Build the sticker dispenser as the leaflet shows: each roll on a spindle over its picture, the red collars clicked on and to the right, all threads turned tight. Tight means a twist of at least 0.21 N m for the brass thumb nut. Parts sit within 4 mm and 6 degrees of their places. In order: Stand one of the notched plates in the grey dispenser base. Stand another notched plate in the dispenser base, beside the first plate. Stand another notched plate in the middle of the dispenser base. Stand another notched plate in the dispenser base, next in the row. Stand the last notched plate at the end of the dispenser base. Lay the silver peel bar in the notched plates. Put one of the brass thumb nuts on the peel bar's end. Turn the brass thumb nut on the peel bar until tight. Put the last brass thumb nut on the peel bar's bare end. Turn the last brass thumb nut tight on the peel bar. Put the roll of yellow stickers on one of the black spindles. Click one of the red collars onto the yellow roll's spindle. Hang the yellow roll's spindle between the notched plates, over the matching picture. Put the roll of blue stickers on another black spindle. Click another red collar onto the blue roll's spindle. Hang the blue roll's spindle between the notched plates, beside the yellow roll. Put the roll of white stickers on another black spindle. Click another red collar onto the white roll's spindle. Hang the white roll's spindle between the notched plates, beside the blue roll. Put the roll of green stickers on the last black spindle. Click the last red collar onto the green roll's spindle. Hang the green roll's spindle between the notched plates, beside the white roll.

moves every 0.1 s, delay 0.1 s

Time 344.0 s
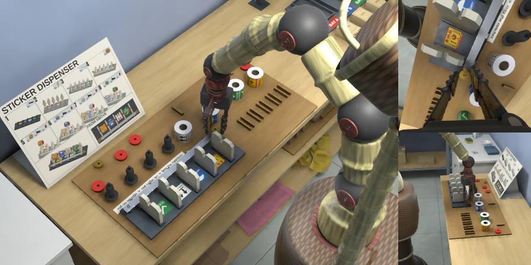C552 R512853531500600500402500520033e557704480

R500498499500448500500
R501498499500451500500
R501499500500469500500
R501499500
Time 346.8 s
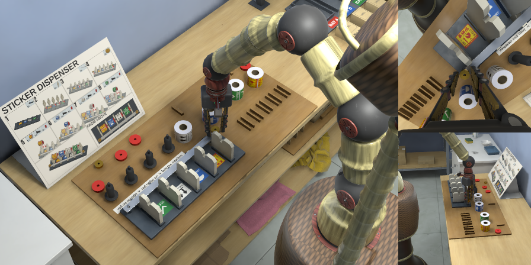C552 R512853531501600499402501482033e556704480

R501498499500491500500
R501498500500529500500
R501499500500548500500
R500499500500552500500
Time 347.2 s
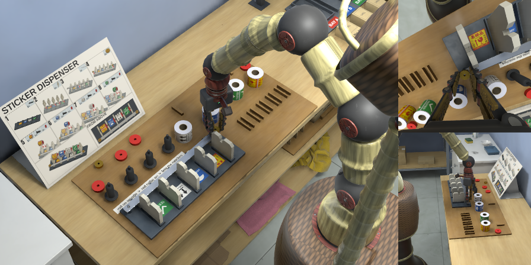C552 R512853531501600499406501466026e557704480

R500499500500553500500
R500499500501553500495
R500499500501552500500
R500499500501552501510
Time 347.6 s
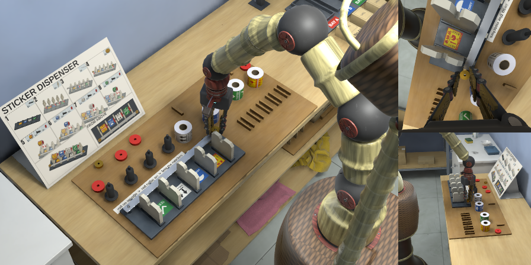C552 R512853531501600499409501541026e556704480

R500499500500552501507
R500498500500545501500
R501498501500510500500
R501498501501471500500
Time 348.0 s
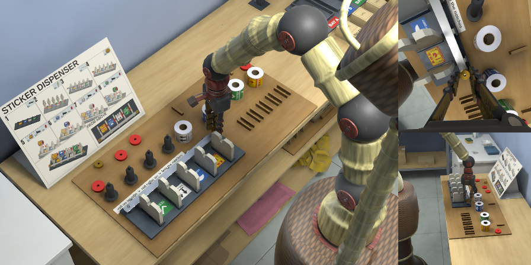C552 R512853531501600499459501591025e556704480

R501498501501451500500
R501499500500447500500
R501499499500447500500
R501498499500447500500
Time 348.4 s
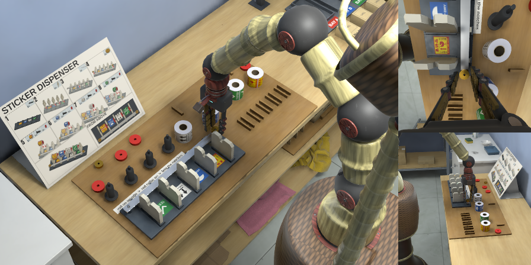C552 R512853531501600500417501556033e556704480

R501498499500448500500
R501499499500448500488
R501499500500448500500
R501498500500455500500
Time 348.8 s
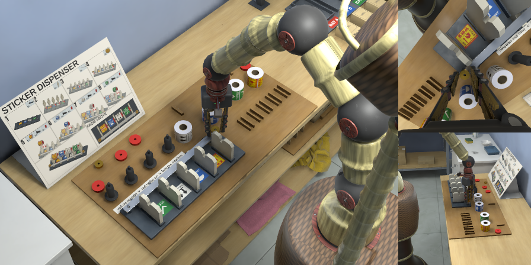C552 R512853531501600500402501482033e557704479

R501498500500490500500
R501498499500529500500
R501498499500549500500
R501498499500550500500
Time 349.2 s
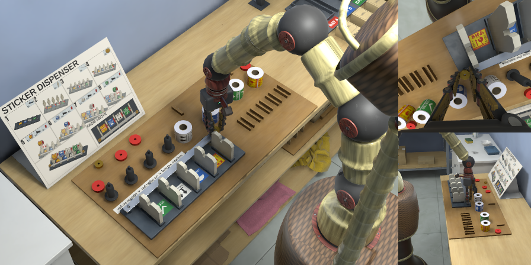C552 R512853531501600500406500466026e557704480

R500498499500538500500
R500498500500525500500
R500498500500519500500
R500498500500517500500
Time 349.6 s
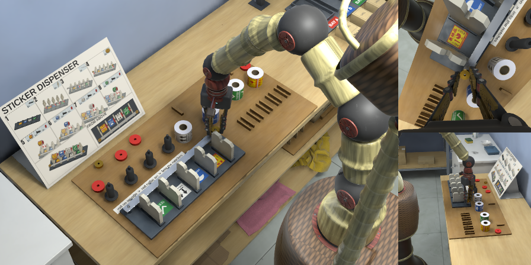C552 R512853531501600499402501522026e556704480

R500498500500517500500
R500498500500520500500
R500498500501532500500
R500498500501542501510
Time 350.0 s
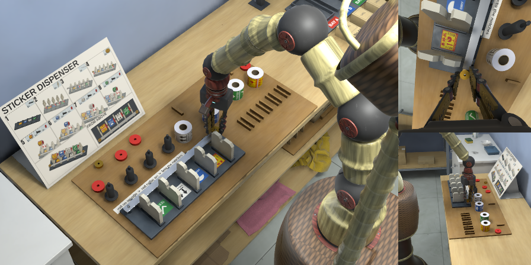C552 R512853531501600499412501547026e556704480

R500498500500536501507
R500498500500525500500
R500498500500519500500
R501499499500517500500
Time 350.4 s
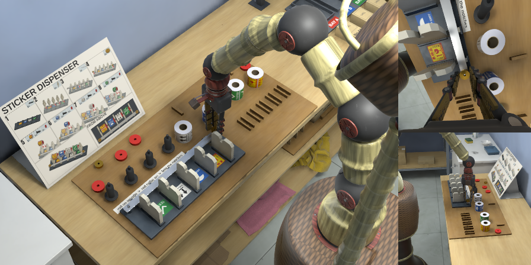C552 R512853531501600499445501584030e556704480

R502499499500517500500
R502498499501512500500
R501498499501489500500
R501498499500463500500
